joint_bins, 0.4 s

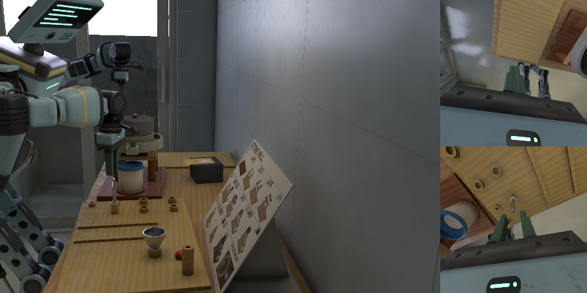R joints 111 72 -89 123 -91 90 -115, 399 -341 953, -1 0 -100, -25 -97 0, 28. L joints 123 69 -77 126 105 -106 59, 372 315 1082, 1 1 -100, -1 -100 -1, 0. Torso joints 435. Base. Camera 569 -1648 1358, 12 96 -24, 99 -12 3

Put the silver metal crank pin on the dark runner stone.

118 126 124 123 118 118 125 64 128 128 128 128 128 128 128 0 128 128 128 128
